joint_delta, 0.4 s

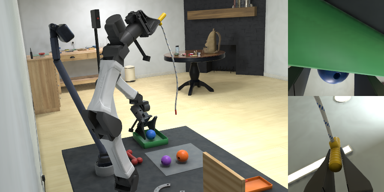R joints 49 -21 54 24 105 -12, 249 -165 679, 73 44 53, -50 87 -4, 17. L joints -34 -8 142 48 41 -92, 278 327 19, 41 -64 -65, 84 54 -1, 75. Camera -27 -1391 704, 16 96 -24, 98 -18 -6

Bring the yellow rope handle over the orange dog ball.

R500503502498507500490 L486492486538500486500
